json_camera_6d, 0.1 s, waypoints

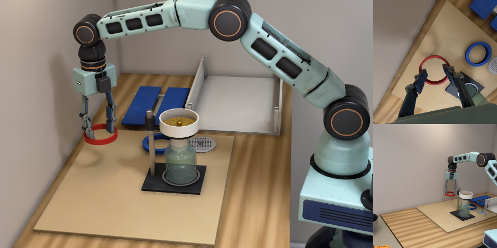R -232 14 1609, 2 88 48, 76 -32 56, 58. Camera 913, -3 -88 -48
{"arm": {"position": [-0.232, 0.014, 1.609], "rotation": [-0.645, -0.353, 0.678, 0.764, -0.323, 0.558], "gripper": 0.058}}

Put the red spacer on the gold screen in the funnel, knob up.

{"arm": {"position": [-0.204, -0.048, 1.575], "rotation": [-0.649, -0.353, 0.674, 0.760, -0.326, 0.562], "gripper": 0.058}}
